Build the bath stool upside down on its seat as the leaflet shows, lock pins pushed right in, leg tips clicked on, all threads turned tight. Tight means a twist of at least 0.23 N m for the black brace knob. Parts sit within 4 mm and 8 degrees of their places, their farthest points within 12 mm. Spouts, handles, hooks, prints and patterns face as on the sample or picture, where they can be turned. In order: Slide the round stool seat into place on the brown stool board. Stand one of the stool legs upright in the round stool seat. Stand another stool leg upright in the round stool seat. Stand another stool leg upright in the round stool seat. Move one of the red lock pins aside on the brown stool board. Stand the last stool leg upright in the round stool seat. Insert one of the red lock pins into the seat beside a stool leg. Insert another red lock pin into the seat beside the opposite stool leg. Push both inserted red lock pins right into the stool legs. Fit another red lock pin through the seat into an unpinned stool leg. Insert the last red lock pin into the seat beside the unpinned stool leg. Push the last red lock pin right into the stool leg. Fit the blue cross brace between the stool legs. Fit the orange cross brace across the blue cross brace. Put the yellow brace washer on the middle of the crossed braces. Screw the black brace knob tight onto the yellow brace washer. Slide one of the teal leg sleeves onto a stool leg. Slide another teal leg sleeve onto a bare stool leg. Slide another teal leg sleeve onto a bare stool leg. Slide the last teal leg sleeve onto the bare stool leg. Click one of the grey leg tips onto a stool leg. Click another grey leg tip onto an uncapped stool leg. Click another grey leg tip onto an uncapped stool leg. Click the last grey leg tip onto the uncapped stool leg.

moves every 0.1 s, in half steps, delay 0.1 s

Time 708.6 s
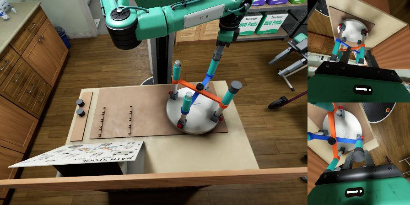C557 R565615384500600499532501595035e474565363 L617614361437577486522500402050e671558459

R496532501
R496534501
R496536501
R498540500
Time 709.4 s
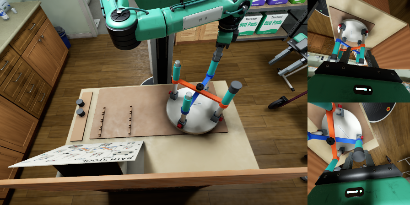C557 R565616384500600498532501595035e474566364 L617615361437577486522500402050e671558458

R496508501
R494498501
R495494503
hold
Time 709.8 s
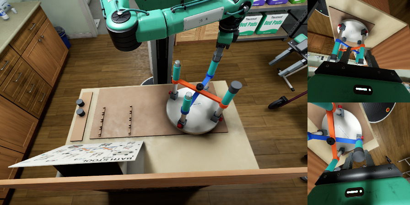C557 R565616384500600499532501595035e474566363 L617615361437576486522500402050e671558458

hold
R497494503
hold
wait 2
R499494502500500500518
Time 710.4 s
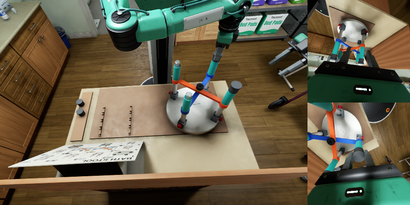C557 R565616384500600499532501595035e474566363 L617614361437576486522500402050e671558459

hold
hold
hold
R496490501
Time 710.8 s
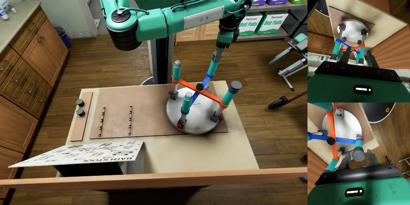C557 R565615384500600499532501595053e474566363 L617614361437576486522500402050e671558459

R494474501
R479458499
R454450497
R420452491500502500500e430474482
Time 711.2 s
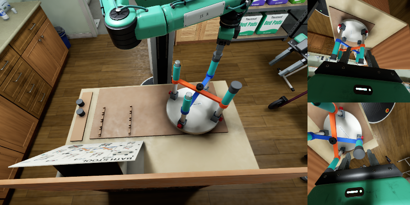C557 R564611384499600499532501595053e473564363 L617615361437576486522500402050e671558459

R383464483
R363474480500504500500
R357478479
R357486481500504500500
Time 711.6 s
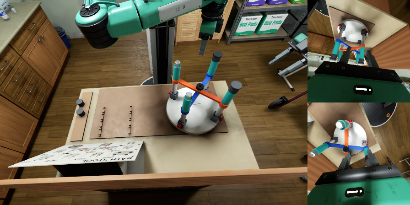C557 R542603381500600499534501594053e452560359 L617615361437576486522500402050e671558459

R357496481
R357510481500504502500e353508530
R359524481e352512542
R362540482500504502500e359520555
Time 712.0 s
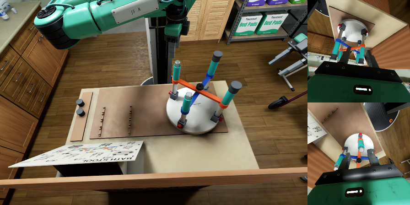C557 R513602376500600499536501593053e421561363 L617614361437576486522500402050e671558459

R366552483e362524567
R372560484500504500500
R374566483
R375570485
